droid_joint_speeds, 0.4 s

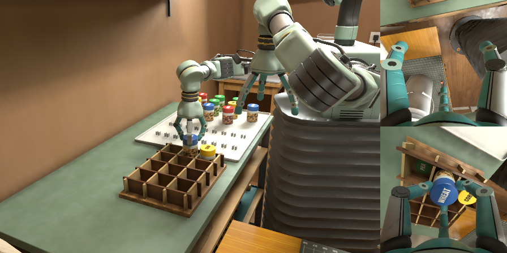R joints 82 6 -80 79 -141 120 60, 520 33 120, 0 0 -100, -88 48 0, 48, tips 0 -32 146, 29 17 146, -27 16 146. L joints 110 57 -69 133 -108 139 -60, 304 257 327, 0 0 -100, 0 -100 0, 142, tips 0 82 147, 71 -41 147, -71 -41 147. Torso joints 349. Base. Camera 444 1089 594, 7 -93 -37, -100 -7 0

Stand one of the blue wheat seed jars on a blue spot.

[-0.12, -0.01, 0.02, -0.01, -0.10, -0.02, -0.01, 0.76, 0.000, -0.056, 0.032, 0.068, 0.044, 0.053, -0.067, 0.040, 0.054, 0.00, 0.00, 0.00, 0.00, 0.00, 0.00, 0.00, 0.00, 0.000, 0.000, 0.000, 0.000, 0.000, 0.000, 0.000, 0.000, 0.000, 0.001, 0.000, 0.000, 0.000]
